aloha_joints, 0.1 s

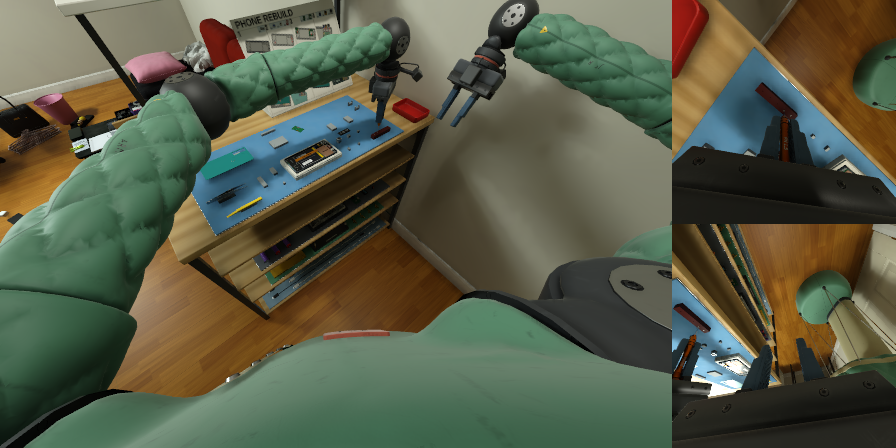R joints 62 78 -54 111 -63 95 -80, 614 -456 157, -20 46 -86, -91 -41 0, 34. L joints 86 -7 -85 67 84 -92 -52, 785 -335 78, 0 -1 -100, -81 58 -1, 12. Torso joints 580. Base. Camera 131 -25 506, 54 -13 -83, -24 -97 0
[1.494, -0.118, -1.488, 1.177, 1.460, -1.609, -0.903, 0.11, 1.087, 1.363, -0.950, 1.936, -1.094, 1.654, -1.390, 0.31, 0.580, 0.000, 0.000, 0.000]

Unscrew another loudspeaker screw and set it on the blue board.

[1.494, -0.119, -1.488, 1.176, 1.460, -1.610, -0.904, 0.00, 1.087, 1.363, -0.950, 1.936, -1.094, 1.654, -1.390, 0.31, 0.580, 0.000, 0.000, 0.000]
